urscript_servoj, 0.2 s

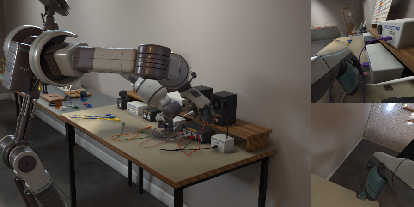R joints 127 76 -126 122 -129 94 -36, 578 -513 1037, 25 0 -97, -1 -100 0, 20, tips 24 30 133, 25 86 135, 9 54 93. L joints 97 -1 -125 65 -113 97 3, 772 15 817, 42 19 -89, 20 -97 -12, 0, tips 21 -44 133, 28 -70 137, 9 -56 78. Torso joints 525. Base. Camera -589 -1731 1571, 57 78 -26, 81 -59 0
servoj([2.2229, 1.3351, -2.1982, 2.1337, -2.2494, 1.6396, -0.6294]) # right
rq_move(212) # right
set_thumb([0.024, 0.030, 0.133]) # right
set_index([0.025, 0.086, 0.135]) # right
set_middle([0.009, 0.054, 0.093]) # right
servoj([1.6983, -0.0144, -2.1790, 1.1341, -1.9680, 1.6893, 0.0583]) # left
rq_move(255) # left
set_thumb([0.021, -0.044, 0.133]) # left
set_index([0.028, -0.070, 0.137]) # left
set_middle([0.009, -0.056, 0.078]) # left
set_torso([0.525])
set_base([0.000, 0.000, 0.0000])

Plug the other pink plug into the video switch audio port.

servoj([2.2215, 1.3334, -2.1988, 2.1315, -2.2489, 1.6382, -0.6293]) # right
set_middle([0.009, 0.054, 0.092]) # right
servoj([1.6986, -0.0126, -2.1785, 1.1383, -1.9684, 1.6899, 0.0606]) # left
set_thumb([0.028, -0.072, 0.116]) # left
set_index([0.033, -0.041, 0.115]) # left
set_base([0.000, 0.000, 0.0001])
